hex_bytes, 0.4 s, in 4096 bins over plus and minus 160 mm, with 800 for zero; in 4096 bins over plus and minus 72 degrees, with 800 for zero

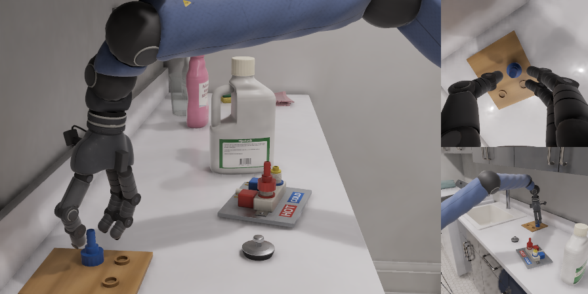R -209 400 833, -16 99 1, 59 8 81, 46, tips 0 -35 177, 15 33 178, -15 34 178. Base. Camera 469, 0 29 96, 100 0 0

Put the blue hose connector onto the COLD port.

8317C091579F73A7FDB2B8008008008008008008008008007FE7FD7FF
